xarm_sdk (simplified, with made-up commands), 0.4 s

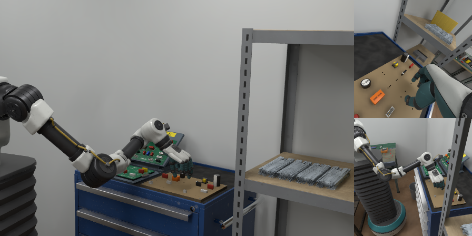R 462 -581 51, 18 -2 -98, 3 -100 2, 26, tips 15 18 124, 15 75 125, 7 44 75, -10 40 66, -21 39 59. Base. Camera -1160 -1129 590, 93 33 -18, 34 -94 3
arm.set_servo_cartesian([461.9, -580.7, 51.2, 178.6, -10.1, 2.2])
arm.set_gripper_position(232)
arm.move_thumb(14.8, 18.2, 124.4)
arm.move_index(15.2, 75.0, 125.4)
arm.move_middle(6.5, 43.8, 74.5)
arm.move_ring(-9.7, 40.4, 65.8)
arm.move_little(-21.4, 39.0, 59.1)
base.move(0.0, 0.0, 0.0)

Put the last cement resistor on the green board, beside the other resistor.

arm.set_servo_cartesian([443.7, -660.5, 43.0, 178.0, -9.8, -11.1])
arm.set_gripper_position(235)
arm.move_thumb(14.8, 17.5, 123.9)
arm.move_index(15.0, 75.3, 125.1)
arm.move_middle(6.5, 43.9, 74.7)
arm.move_ring(-9.8, 40.5, 65.8)
arm.move_little(-21.2, 39.0, 59.1)
base.move(0.0, 0.2, 0.0)
